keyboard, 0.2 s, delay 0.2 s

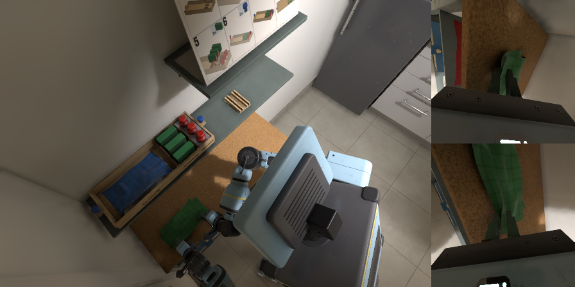R -112 1229 205, -64 69 35, -49 -71 50, 14. L -227 1229 86, -56 71 44, -51 -71 50, 12. Base. Camera 1978, -4 90 44, 100 4 0

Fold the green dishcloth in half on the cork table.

R> d4 r5 s3 l1 z2 L> d2 r6 s3 z5
